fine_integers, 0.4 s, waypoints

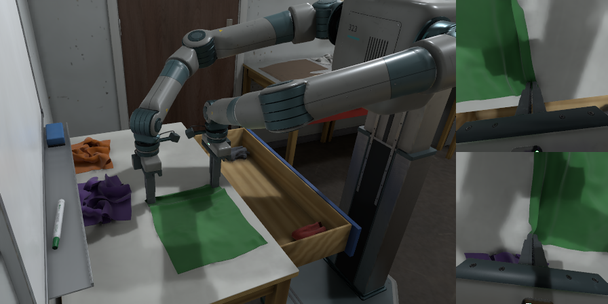R 711 -166 794, 1 0 -100, 3 100 0, 2. L 493 -171 794, 0 0 -100, -1 -100 0, 4. Base. Camera 911 714 1469, -40 -77 -49, -90 44 5
71124,-16584,79376,522,31346,-23,240,49324,-17095,79362,31399,-112,52,434,0,0,0

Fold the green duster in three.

71215,-15763,82023,528,31356,-806,0,49281,-16305,82000,30893,-117,0,91,-5,8,5
